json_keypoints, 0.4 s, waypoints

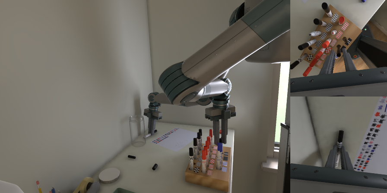R 597 -426 17, 16 1 -99, -81 57 -12, 15. L 239 -42 131, 0 1 -100, -92 -39 0, 28. Base. Camera 476 742 530, 12 -97 -21, -99 -11 -8
{"right": {"points": [578.5, -427.2, 135.1, 611.3, -435.4, 18.7, 583.2, -415.8, 14.5]}, "left": {"points": [239.8, -43.4, 251.4, 217.4, -51.8, 131.5, 261.3, -33.2, 131.4]}, "base": [0.0, 0.0, 0.000]}

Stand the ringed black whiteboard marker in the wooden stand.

{"right": {"points": [576.8, -428.2, 145.5, 607.9, -433.8, 28.8, 583.9, -417.3, 25.3]}, "left": {"points": [240.0, -42.7, 262.0, 215.3, -52.6, 142.1, 264.0, -32.7, 141.9]}, "base": [0.2, 0.1, -0.001]}
